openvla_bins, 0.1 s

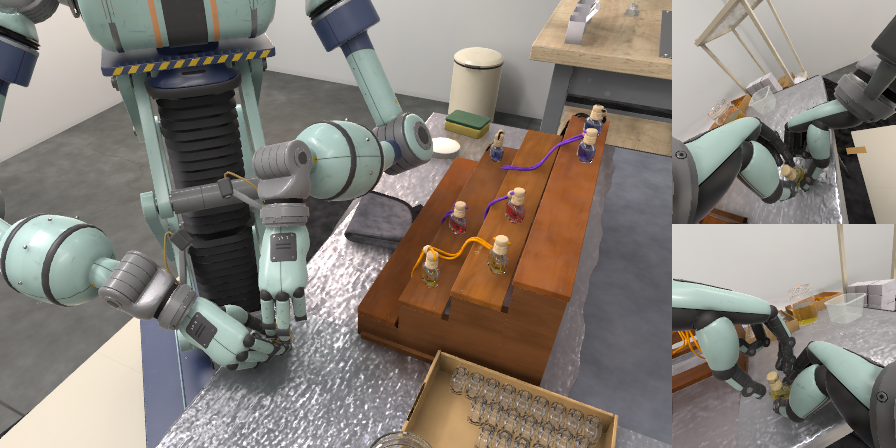R -82 166 781, 68 25 68, 51 51 -70, 5, tips 15 33 124, 15 61 125, 7 45 63, -10 43 56. L -78 135 759, 2 81 59, -6 -59 81, 28, tips 15 -25 124, 23 -68 125, 7 -68 125, -10 -40 66. Camera 609, -1 -81 -59

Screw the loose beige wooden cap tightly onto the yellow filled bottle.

128 128 128 128 128 128 0 128 128 128 128 128 128 128 128 128 128 128 128 127 128 128 128 128 128 66 128 126 128 128 130 128 128 130 128 128 128 128
